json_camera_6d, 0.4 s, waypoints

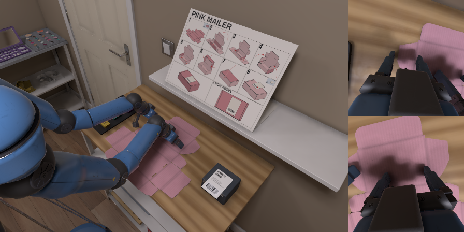R -2 121 1225, 33 40 86, 72 48 -50, 94. L -98 19 1317, 39 40 83, 72 43 -55, 60. Base. Camera 1808, 0 -72 -70
{"right": {"position": [-0.002, 0.121, 1.225], "rotation": [0.607, -0.784, 0.131, 0.724, 0.477, -0.497], "gripper": 0.094}, "left": {"position": [-0.098, 0.019, 1.317], "rotation": [0.571, -0.812, 0.118, 0.720, 0.427, -0.548], "gripper": 0.060}, "base": [0.000, 0.000, 0.000]}

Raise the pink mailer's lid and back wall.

{"right": {"position": [-0.002, 0.134, 1.233], "rotation": [0.617, -0.773, 0.148, 0.721, 0.480, -0.500], "gripper": 0.094}, "left": {"position": [-0.095, 0.028, 1.327], "rotation": [0.572, -0.811, 0.120, 0.720, 0.426, -0.547], "gripper": 0.060}, "base": [0.000, 0.000, 0.000]}
